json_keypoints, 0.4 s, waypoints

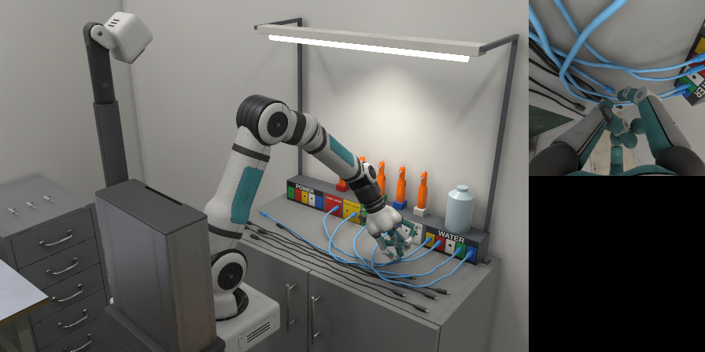R 584 -169 63, 16 -47 -87, 30 -81 50, 39, tips 0 28 100, 14 -4 146, 16 22 108, -16 22 108, -13 -4 147. Base. Camera -586 -856 875, 63 67 -39, 72 -70 -3
{"arm": {"points": [564.0, -112.7, 166.6, 575.0, -145.2, 47.9, 592.5, -193.2, 77.3], "thumb": [0.0, 28.1, 99.7], "index": [13.7, -4.4, 146.4], "middle": [16.1, 21.7, 108.3], "ring": [-16.2, 22.0, 108.2], "little": [-13.4, -4.3, 146.5]}, "base": [0.0, 0.0, 0.000]}

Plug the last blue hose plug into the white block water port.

{"arm": {"points": [551.4, -124.9, 141.1, 563.2, -157.1, 22.4, 581.8, -204.7, 51.7], "index": [14.1, -4.7, 146.3], "middle": [16.2, 21.7, 108.8], "little": [-13.7, -4.5, 146.7]}}
